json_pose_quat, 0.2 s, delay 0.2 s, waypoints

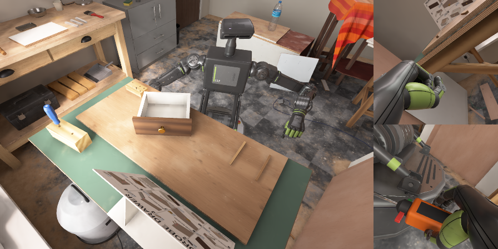R 198 -258 273, -17 28 -94, 18 95 25, 36, tips 15 21 124, 24 72 126, 6 72 125, -10 43 56, -22 42 51. L 499 359 765, 49 -12 -86, -83 23 -51, 0, tips 35 -65 102, 21 -42 64, 5 -40 64, -10 -37 59, -22 -38 54. Base. Camera 1245 -4 1594, -65 -14 -74, -22 97 1
{"right": {"position": [0.198, -0.258, 0.273], "rotation": [0.098, -0.076, -0.983, -0.135], "gripper": 0.036, "thumb": [0.015, 0.021, 0.124], "index": [0.024, 0.072, 0.126], "middle": [0.006, 0.072, 0.125], "ring": [-0.010, 0.043, 0.056], "little": [-0.022, 0.042, 0.051]}, "left": {"position": [0.499, 0.359, 0.765], "rotation": [0.164, -0.586, 0.766, -0.206], "gripper": 0.000, "thumb": [0.035, -0.065, 0.102], "index": [0.021, -0.042, 0.064], "middle": [0.005, -0.040, 0.064], "ring": [-0.010, -0.037, 0.059], "little": [-0.022, -0.038, 0.054]}, "base": [0.000, 0.000, 0.000]}

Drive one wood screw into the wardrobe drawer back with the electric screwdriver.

{"right": {"position": [0.199, -0.261, 0.272], "rotation": [0.095, -0.082, -0.982, -0.139], "gripper": 0.020, "thumb": [0.021, 0.066, 0.104], "index": [0.021, 0.048, 0.119], "middle": [0.005, 0.050, 0.116], "ring": [-0.010, 0.042, 0.057], "little": [-0.021, 0.042, 0.051]}, "left": {"position": [0.499, 0.359, 0.766], "thumb": [0.034, -0.065, 0.102], "middle": [0.005, -0.040, 0.063]}}
